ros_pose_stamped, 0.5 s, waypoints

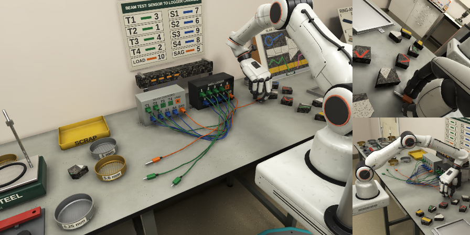R 595 -221 21, 0 -3 -100, -99 -13 0, 19, tips 21 46 176, 34 87 178, 9 87 178, -14 57 93, -30 55 84. Base. Camera -204 583 539, 80 -35 -49, -44 -89 -9
pose: {position: {x: 0.5954, y: -0.2206, z: 0.0210}, orientation: {x: 0.751, y: -0.660, z: 0.011, w: 0.009}}
gripper: {position: 0.0195}
thumb: {thumb_x: 0.0213, thumb_y: 0.0461, thumb_z: 0.1765}
index: {index_x: 0.0336, index_y: 0.0867, index_z: 0.1780}
middle: {middle_x: 0.0094, middle_y: 0.0870, middle_z: 0.1778}
ring: {ring_x: -0.0140, ring_y: 0.0571, ring_z: 0.0933}
little: {little_x: -0.0303, little_y: 0.0551, little_z: 0.0843}
base: {forward: 0.0000, left: 0.0000, turn_left: 0.000}

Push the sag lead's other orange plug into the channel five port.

pose: {position: {x: 0.5952, y: -0.2200, z: 0.0190}, orientation: {x: 0.751, y: -0.660, z: 0.011, w: 0.009}}
gripper: {position: 0.0104}
thumb: {thumb_x: 0.0213, thumb_y: 0.0503, thumb_z: 0.1764}
index: {index_x: 0.0336, index_y: 0.0817, index_z: 0.1780}
middle: {middle_x: 0.0086, middle_y: 0.0828, middle_z: 0.1776}
little: {little_x: -0.0300, little_y: 0.0549, little_z: 0.0842}
